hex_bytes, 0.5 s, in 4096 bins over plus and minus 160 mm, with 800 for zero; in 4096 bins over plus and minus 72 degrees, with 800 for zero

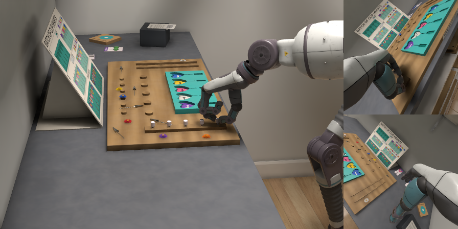R -13 413 2168, 0 100 0, -88 0 -47, 119, tips 21 -14 152, 30 130 154, 6 130 155. L 122 660 1471, -12 99 -10, 91 7 -41, 0, tips 24 -43 133, 28 -71 135, 9 -54 86. Camera 696, 0 40 92, 100 0 0

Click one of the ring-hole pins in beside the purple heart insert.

8008008008008008000008008008008008008008008008007F57F379F800800800FFF8008008008008008008017F77BC
